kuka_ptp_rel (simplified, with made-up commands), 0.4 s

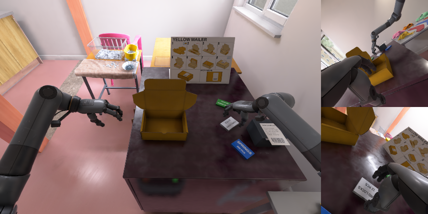R joints 15 56 -15 93 72 -59 -22, 592 -371 912, -1 1 -100, 83 56 0, 67, tips 17 5 123, 27 88 125, 6 89 124, -13 40 67. L joints 12 39 3 106 95 -85 -56, 518 216 993, 7 -37 -93, -18 91 -38, 72, tips 17 -3 123, 28 -91 125, 6 -91 125, -13 -41 67. Torso joints 721. Base. Head 0 46. Camera 131 0 1477, 70 0 -72, 0 -100 0

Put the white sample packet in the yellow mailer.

R: PTP_REL {A1 -0.08, A2 -2.46, A3 -1.89, A4 -3.64, A5 -0.99, A6 2.76, A7 -2.67}
R: GRIP(51.5)
R: SET_thumb({thumb_x 0.1, thumb_y 6.3, thumb_z 0.0})
R: SET_index({index_x -0.7, index_y -7.1, index_z 0.0})
R: SET_middle({middle_x 0.0, middle_y -6.9, middle_z 0.0})
L: GRIP(72.1)
